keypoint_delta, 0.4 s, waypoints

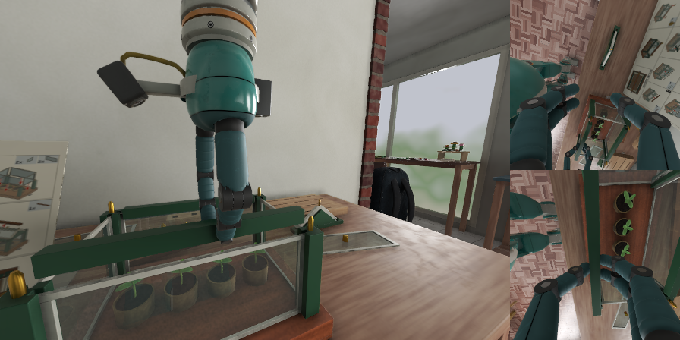R -32 72 160, -2 100 4, -37 -4 93, 8, tips 0 -13 145, 12 12 147, -12 12 146. L -314 -66 4, 0 100 0, -60 0 80, 45, tips 0 32 146, 12 -31 147, -12 -31 147. Base. Head -22 8. Camera 246, 0 14 99, 100 0 0

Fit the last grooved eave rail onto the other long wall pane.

R502512502497500508503500492t500529482i500476488m500476488 L500501500502499497496499503t500500500i500499500m500500500 B500500500
